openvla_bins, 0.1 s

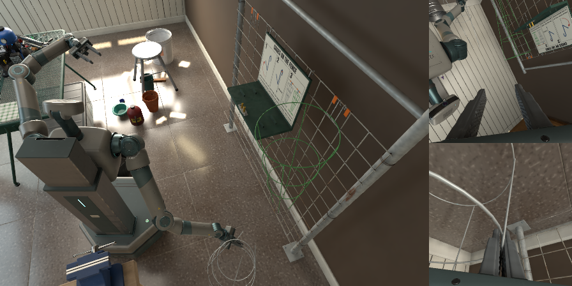R 170 667 1606, 62 56 54, 35 -82 45, 5. L -686 -489 1405, 77 52 -37, 62 -76 21, 55. Base. Camera 1959, 1 -61 -80

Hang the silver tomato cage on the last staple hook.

128 127 127 128 128 128 0 128 128 128 128 128 128 109 128 128 128
